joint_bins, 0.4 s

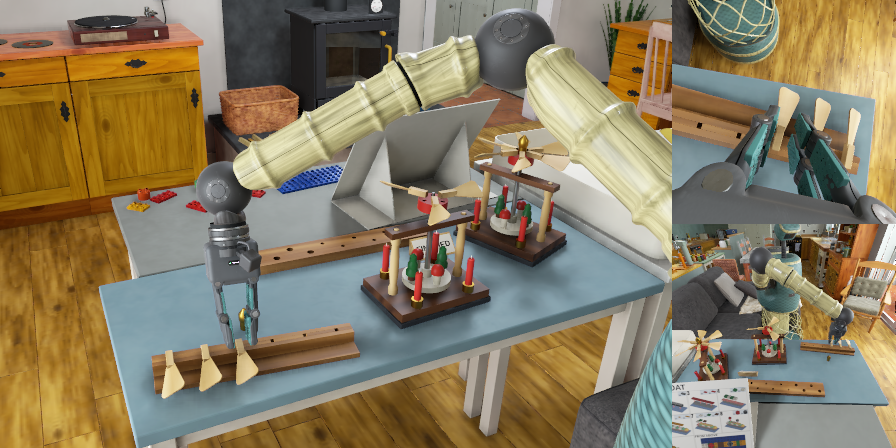R joints 122 17 42 86 -29 -66 -110, 770 -15 77, -28 21 -94, 58 82 1, 23. Torso joints 476. Base. Camera 126 570 705, 55 -71 -45, -79 -62 1

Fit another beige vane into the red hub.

124 127 126 128 127 132 127 53 128 128 128 128
